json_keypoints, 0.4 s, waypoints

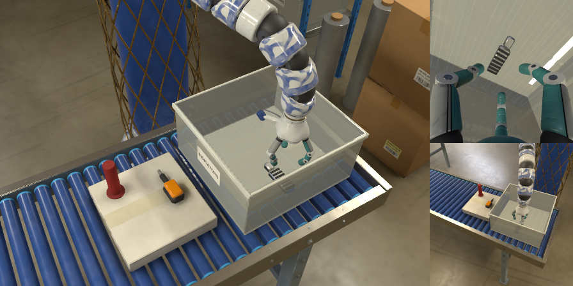R 849 -42 925, 0 0 -100, 0 100 0, 70, tips 0 -43 147, 37 22 146, -37 22 146. Camera 1404 -638 1818, -57 37 -73, 53 85 1
{"arm": {"points": [848.8, -41.8, 1044.8, 849.0, -86.5, 924.8, 848.9, 3.1, 924.8], "thumb": [0.0, -42.6, 146.8], "index": [37.1, 21.9, 146.5], "middle": [-36.8, 21.7, 146.4]}}

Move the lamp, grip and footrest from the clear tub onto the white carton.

{"arm": {"points": [848.7, -42.2, 946.3, 849.0, -87.0, 826.3, 848.9, 2.6, 826.3], "thumb": [0.0, -43.4, 146.5], "index": [36.9, 21.8, 146.4], "middle": [-37.5, 21.7, 147.2]}}
